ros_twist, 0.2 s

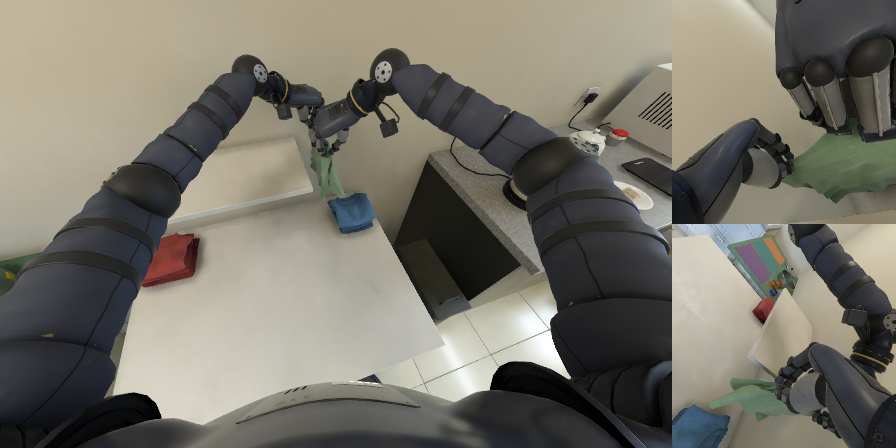R 621 -20 411, 32 7 -95, -13 99 3, 0, tips 14 41 123, 21 54 125, 4 54 126, -13 50 122, -28 51 110. L 749 12 412, 30 -13 -94, -41 88 -25, 0, tips 16 -41 124, 22 -54 126, 4 -53 125, -13 -48 122, -27 -50 109. Base. Camera 125 -5 761, 60 -4 -80, -7 -100 0

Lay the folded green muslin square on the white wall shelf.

right_twist: {linear: {x: 0.008, y: 0.077, z: -0.021}, angular: {x: 0.00, y: 0.00, z: 0.00}}
right_gripper: {position: 0.000}
right_thumb: {thumb_x: 0.000, thumb_y: 0.000, thumb_z: 0.000}
right_index: {index_x: 0.000, index_y: 0.000, index_z: 0.000}
right_middle: {middle_x: 0.000, middle_y: 0.000, middle_z: 0.000}
right_ring: {ring_x: 0.000, ring_y: 0.000, ring_z: 0.000}
right_little: {little_x: 0.000, little_y: 0.000, little_z: 0.000}
left_twist: {linear: {x: 0.007, y: 0.073, z: -0.019}, angular: {x: 0.00, y: 0.00, z: 0.00}}
left_gripper: {position: 0.000}
left_thumb: {thumb_x: 0.000, thumb_y: 0.000, thumb_z: 0.000}
left_index: {index_x: 0.000, index_y: 0.000, index_z: 0.000}
left_middle: {middle_x: 0.000, middle_y: 0.000, middle_z: 0.000}
left_ring: {ring_x: 0.000, ring_y: 0.000, ring_z: 0.000}
left_little: {little_x: 0.000, little_y: 0.000, little_z: 0.000}
cmd_vel: {linear: {x: 0.000, y: 0.000}, angular: {z: 0.00}}
